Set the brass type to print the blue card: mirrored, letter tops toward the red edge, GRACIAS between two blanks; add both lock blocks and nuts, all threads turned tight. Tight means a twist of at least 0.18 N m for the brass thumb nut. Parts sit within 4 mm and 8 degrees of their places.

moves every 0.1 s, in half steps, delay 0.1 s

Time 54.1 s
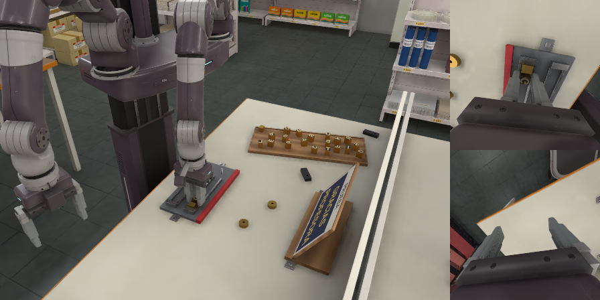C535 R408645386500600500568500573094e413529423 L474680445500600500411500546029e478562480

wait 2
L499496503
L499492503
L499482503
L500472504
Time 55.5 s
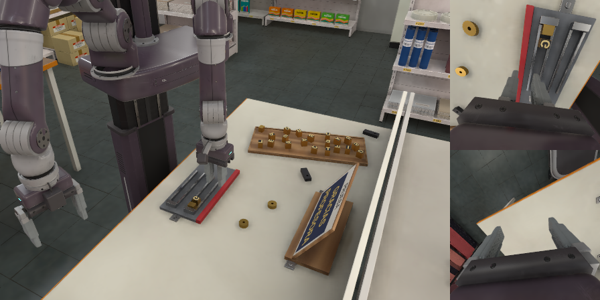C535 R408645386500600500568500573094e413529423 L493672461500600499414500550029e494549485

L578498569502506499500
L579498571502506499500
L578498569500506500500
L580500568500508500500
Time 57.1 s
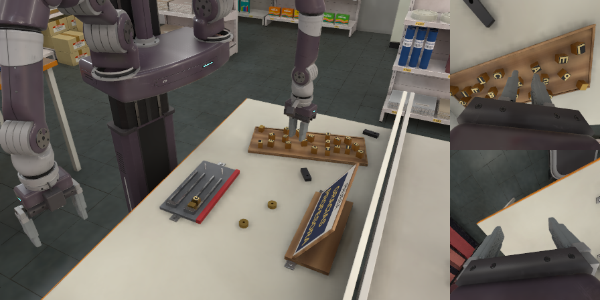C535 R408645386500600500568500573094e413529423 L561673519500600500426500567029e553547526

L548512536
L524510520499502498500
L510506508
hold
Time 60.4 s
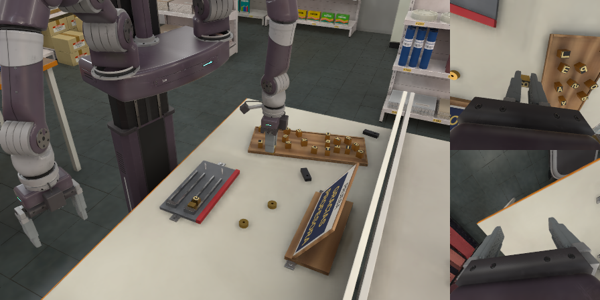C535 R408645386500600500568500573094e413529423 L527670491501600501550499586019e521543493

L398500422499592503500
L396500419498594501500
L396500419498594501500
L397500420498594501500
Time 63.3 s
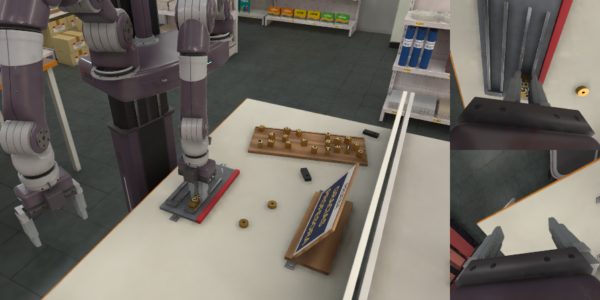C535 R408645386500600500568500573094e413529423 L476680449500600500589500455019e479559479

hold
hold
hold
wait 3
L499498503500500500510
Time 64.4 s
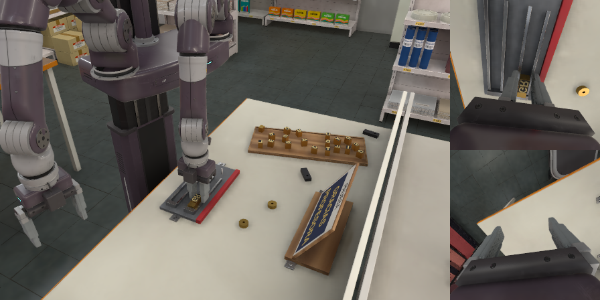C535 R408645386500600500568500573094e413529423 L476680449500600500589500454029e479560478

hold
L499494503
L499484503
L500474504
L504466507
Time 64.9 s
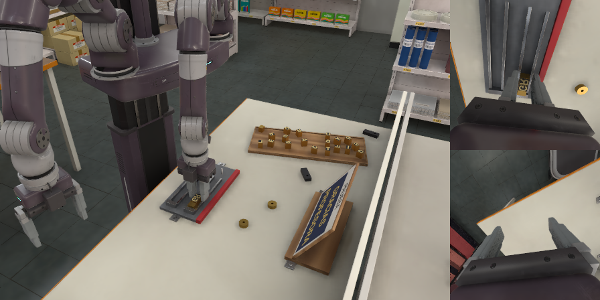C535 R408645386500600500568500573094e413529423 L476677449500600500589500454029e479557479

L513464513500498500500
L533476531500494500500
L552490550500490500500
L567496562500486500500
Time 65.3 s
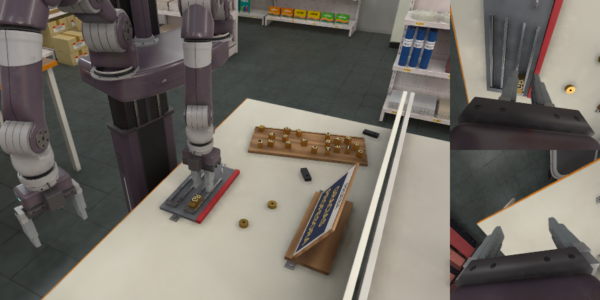C535 R407645386500600500568500573094e413529423 L483672455500600500591500458029e484550481

L572498568500486500500
L574500570500486500500
L574500570500486500500
L575498569500486500500
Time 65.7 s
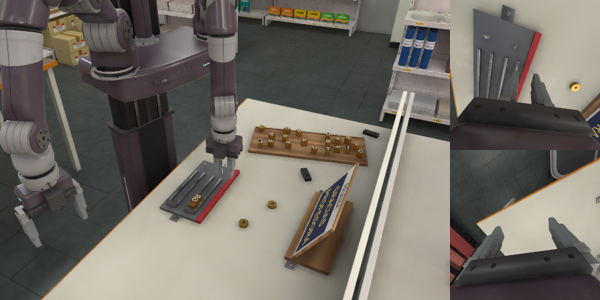C535 R408645386500600500568500573094e413529423 L499673469500600499595500468029e498547483

L575498572500486500500
L574500570501486502500
Re500502500 L575498569501486502500e581498525
L577498568502484499500
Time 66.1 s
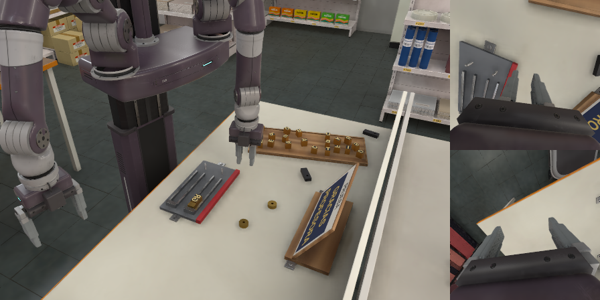C535 R408645386500600500568500573094e413529423 L518672486499600500598501480029e515545488

L576498566501484497500
L575500569499486498500
L574500570500486500500
L574500570502486499500
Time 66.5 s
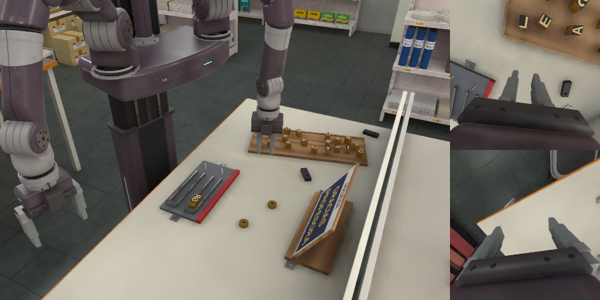C535 R408645386500600500568500573094e413529423 L532672499499600499599501489029e533545500

L574500567502486499500
L572506564502486499500
L564510559501488497500
L545512543499492498500
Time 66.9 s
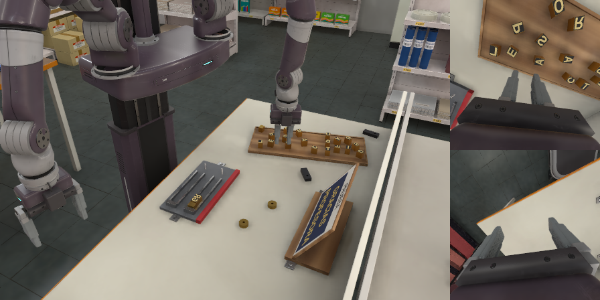C535 R408645386500600500568500573094e413529423 L547674513500600500600500499029e547546514

L525512522500494500500
L511508507
L502502503
hold
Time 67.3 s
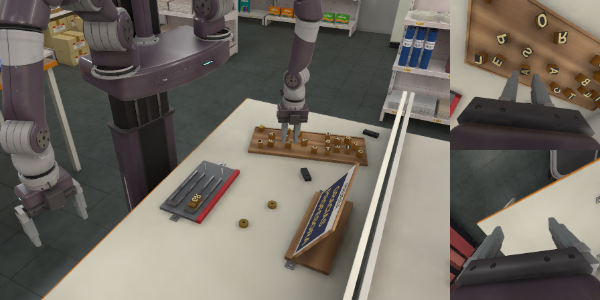C535 R408645386500600500568500573094e413529423 L551675515499600500600501502029e550548517

hold
L498506501
L498512501499502498500
L499516503
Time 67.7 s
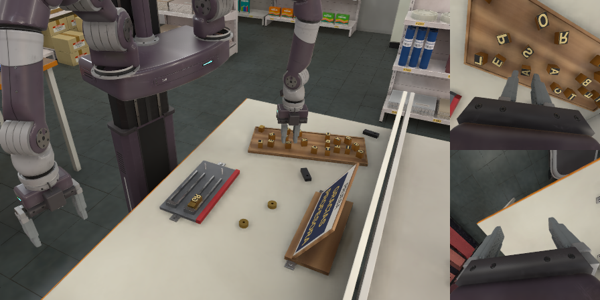C535 R408645386500600500568500573094e413529423 L550677515500600500600500501029e550550517

L499518503
L499516503
L501512502500500500500
L499506503
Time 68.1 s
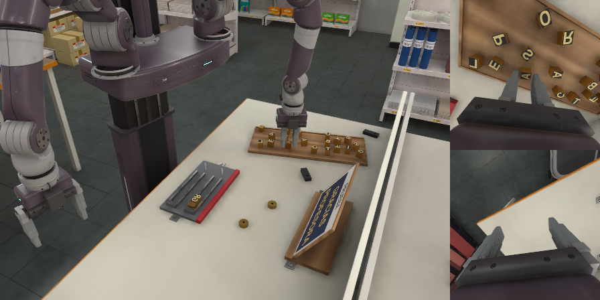C535 R408645386500600500568500573094e413529423 L551680515500600500600500501029e550553516

L499502503500500500471
hold
hold
hold
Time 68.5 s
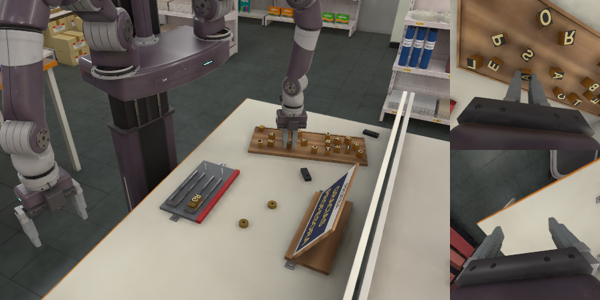C535 R408645386500600500568500573094e413529423 L551681515500600500600500501019e550554516

L499496503
L499486503
L499474503
L498462501
L496456498500496500500
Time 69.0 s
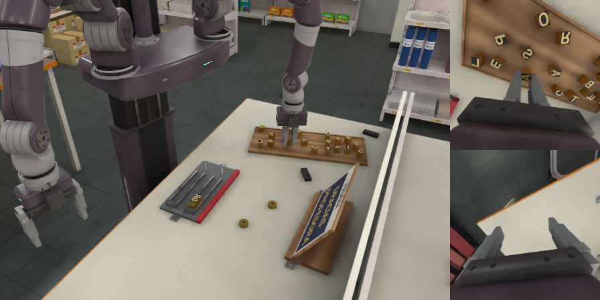C535 R408645386500600500568500573094e413529423 L550676515500600500600500501019e549549517

L487464490500484500500
L469476477500468500500
L447488455500444500500
L425496438500422500500
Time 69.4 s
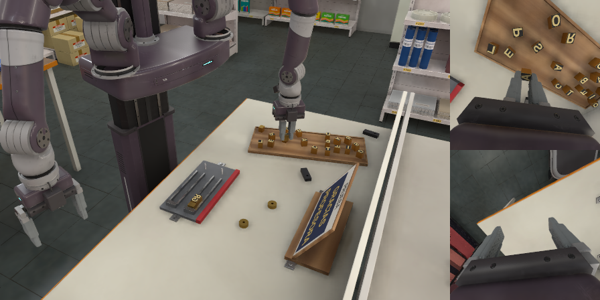C535 R408645386500600500568500573094e413529423 L544670509501600500596499526019e542543511

L414498429500410500500
Re501500502 L409498425498404501500e417500422
L408500423498402501500
L409500425498402501500
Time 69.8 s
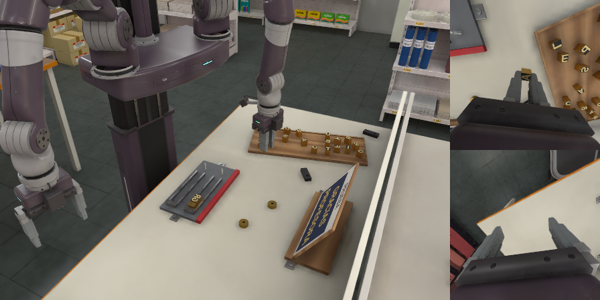C535 R407645386500600500568500573094e413529423 L524670493501600501556499583019e523543494

L410500426498402501500
L411500423497400499500
L410500422497400499500
L410498419498402501500e410508476
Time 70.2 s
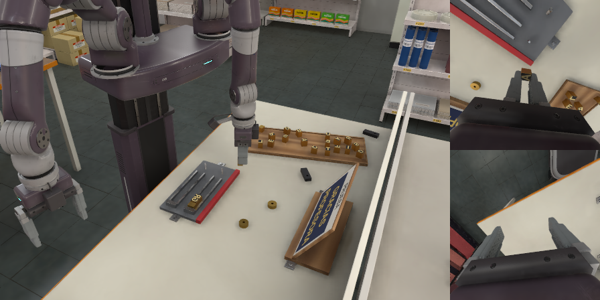C535 R408645386500600500568500573094e413529423 L504671477501600500485500599019e502544484

L410496415500402500500e415510484
L412496418499402498500
L417502429497412499500
L428508441498426501500
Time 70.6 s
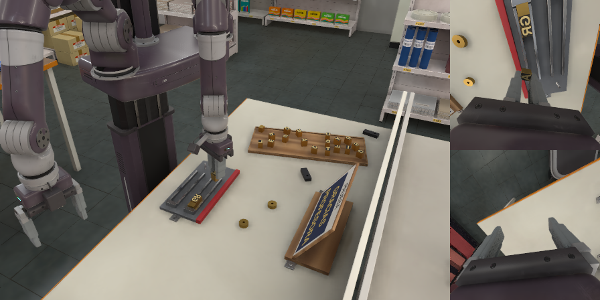C535 R407645386500600500568500573094e413529424 L485671459501600500425500566019e485547481

L454512463498450501500
L479512480498474501500
L494506494
hold
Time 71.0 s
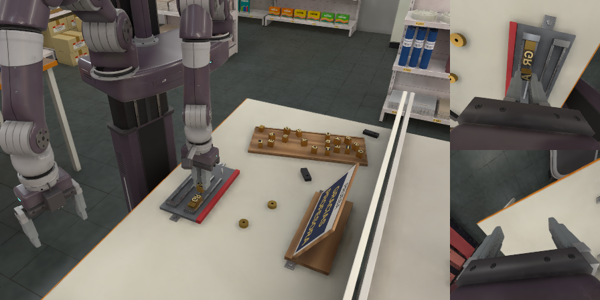C535 R408645386500600500568500573094e413529424 L478673454500600500411500546019e481551480

L499498503
hold
hold
L502500503
L503504505
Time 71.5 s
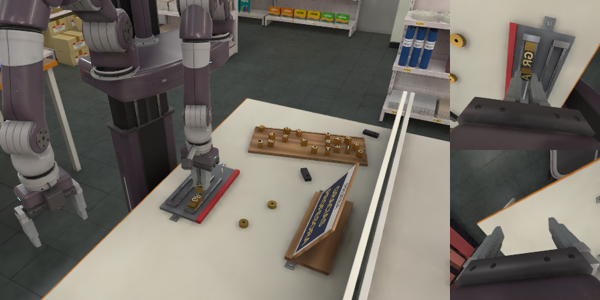C535 R407645386500600500568500573094e413529424 L478673454500600500411500546019e481551480

L503508505
L500512504
L499518503
L498520501
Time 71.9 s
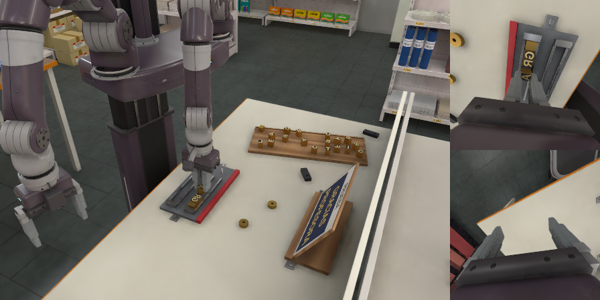C535 R408645386500600500568500573094e413529424 L478676454500600500411500546019e481554479

L499518498
L499514498
L498508497
L497504499
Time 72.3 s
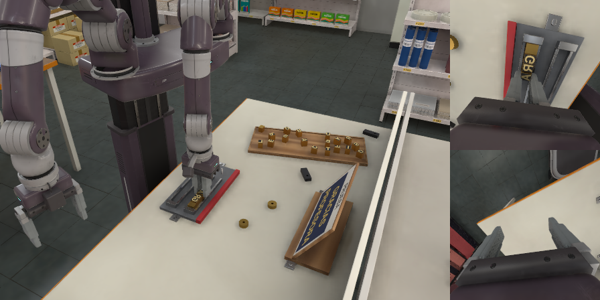C535 R408645386500600500568500573094e413529424 L478680453500600500411500546019e481558479

L497502499
hold
hold
L500498500500500500500
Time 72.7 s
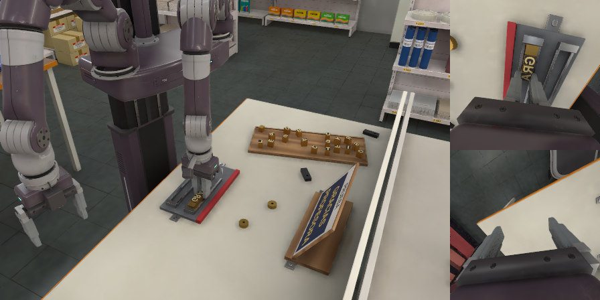C535 R408645386500600500568500573094e413529424 L478680453500600500411500546019e481558479

hold
hold
hold
L499498503
hold
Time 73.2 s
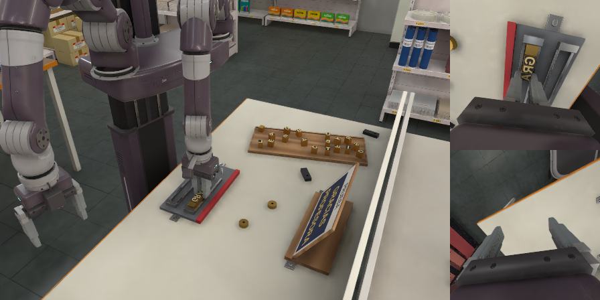C535 R408645386500600500568500573094e413529424 L478680453500600500411500546019e481558479

hold
hold
L499498503500500500510
hold
L498500501
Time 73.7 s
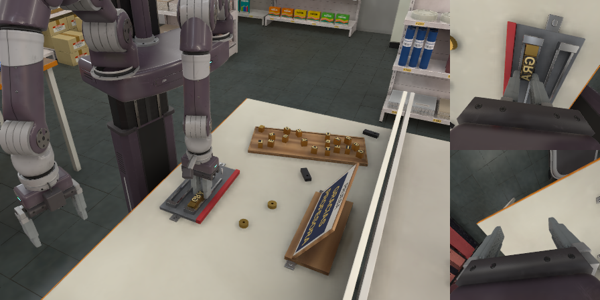C535 R408645386500600500568500573094e413529424 L478680453500600501411500546029e481558479

hold
L500498500
L501490502
L499480503
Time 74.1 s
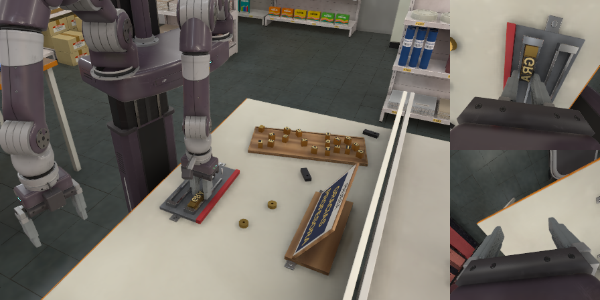C535 R408645386500600500568500573094e413529424 L478680453500600501411500546029e481557479

L502470503
L507464507
L524470520
L550484535500498500500
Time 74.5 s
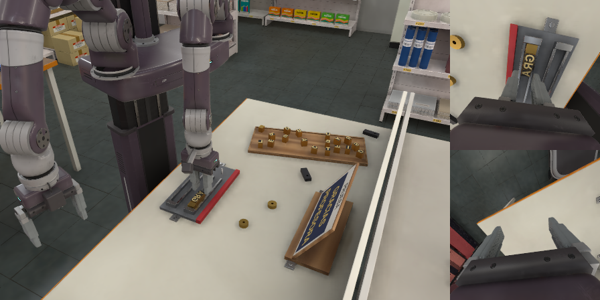C535 R408645386500600500568500573094e413529424 L479674453500600500411500546029e482551480

L569494544
L579498552500498500500
L584498556500496500500
L586498555
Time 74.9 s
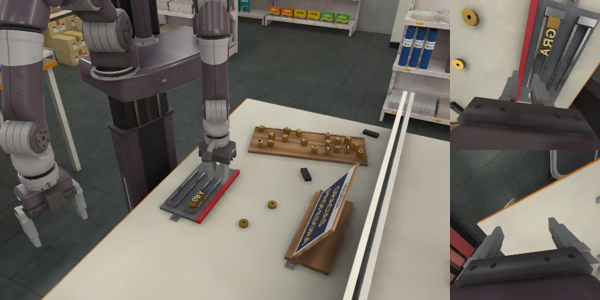C535 R408645386500600500568500573094e413529424 L495672463500600500410500544029e496547482

L584498556500498500500
L584498556500498500500
L586498555500496500500
L586500555
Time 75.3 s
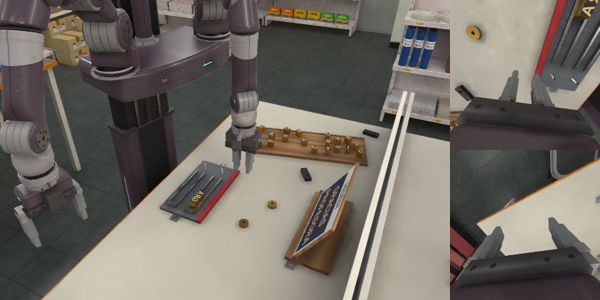C535 R408645386500600500568500573094e413529424 L513672474500600500409500542029e512546487

L587500557500498500500
L584500556500498500500
L586498555500496500500
L586498553
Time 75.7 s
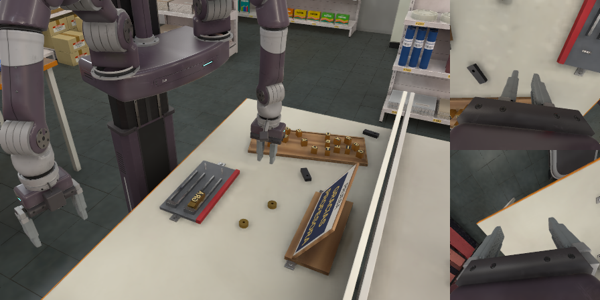C535 R408645386500600500568500573094e413529424 L532673486500600500408500540029e529546496

L586498553500498500500
L589498553500496500500
L589498553
L589498553500498500500
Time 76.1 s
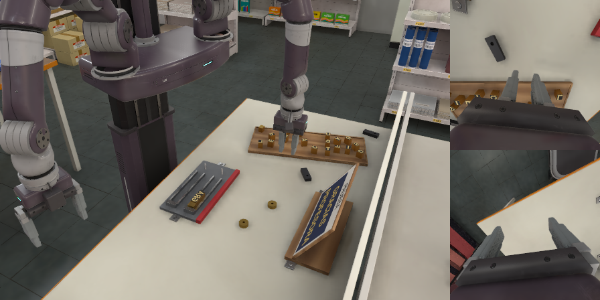C535 R408645386500600500568500573094e413529424 L553672499500600500407500538029e544547509

L586502553500498500500
L581508551500496500500
L563512541
L539514525
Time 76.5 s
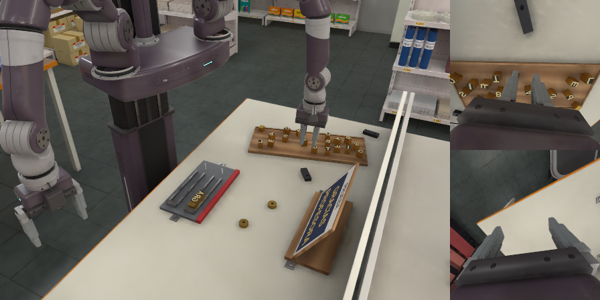C535 R408645386500600500568500573094e413529424 L569674509499600500407499536029e553550520

L519510512501500497500
hold
L501498502
hold
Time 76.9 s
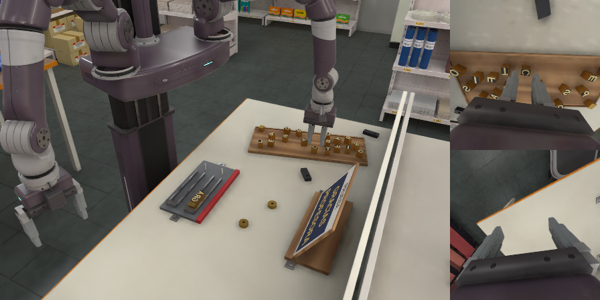C535 R408645386500600500568500573094e413529424 L572675511500600500407500536029e554551521

hold
L499502503500498500500
L499508503500496500500
L499516503
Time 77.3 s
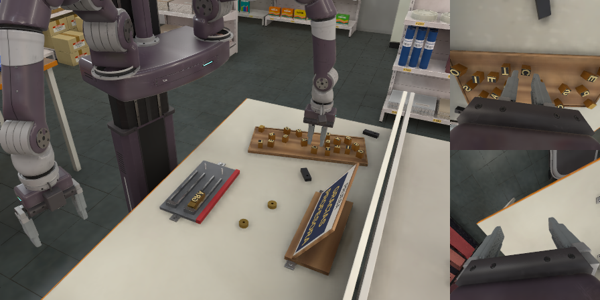C535 R408645386500600500568500573094e413529424 L572676511500600500406500535029e554552521

L498520501
L498518501
L499512503
L499508503
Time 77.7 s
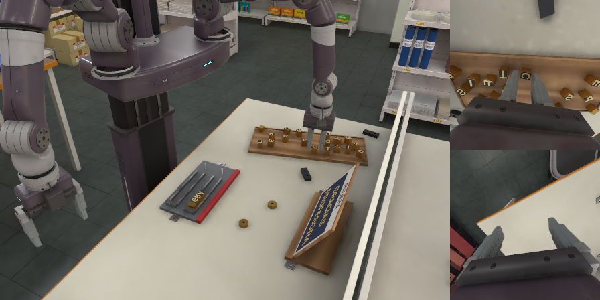C535 R408645386500600500568500573094e413529424 L572680511500600500406500534029e555556521

hold
hold
L499498503500498500471
hold
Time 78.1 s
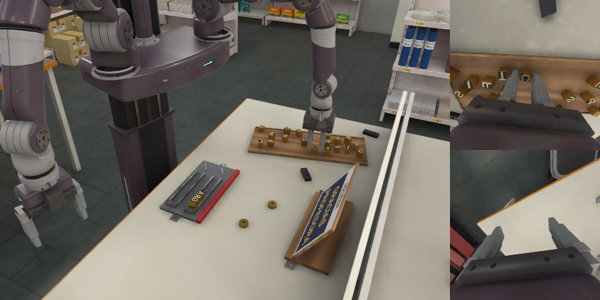C535 R408645386500600500568500573094e413529424 L572681511500600500406500534029e555557521

hold
hold
L501496502
L501486502
L498472501
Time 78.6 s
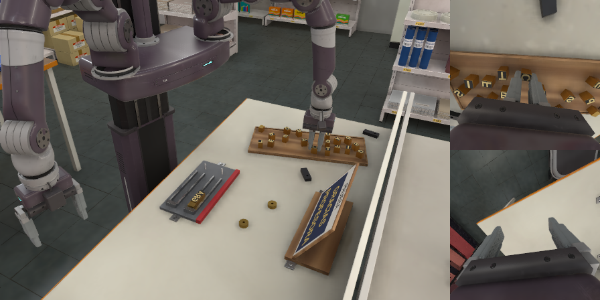C535 R408645386500600500568500573094e413529424 L573680511500600500406500533019e555555521

L497460502
L493456500
L478464490500502500500
L458478477
